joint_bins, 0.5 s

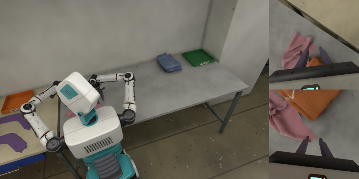R joints 111 27 -107 90 -71 83 31, 486 -118 845, 0 0 -100, 48 -88 0, 46. L joints 114 26 -113 77 114 -83 -10, 539 159 858, 0 0 -100, 83 56 0, 47. Torso joints 211. Base. Camera -654 -53 1936, 70 -25 -67, -40 -91 -8

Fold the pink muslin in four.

123 127 133 126 124 131 77 92 126 128 124 134 127 135 133 94 129 128 128 128
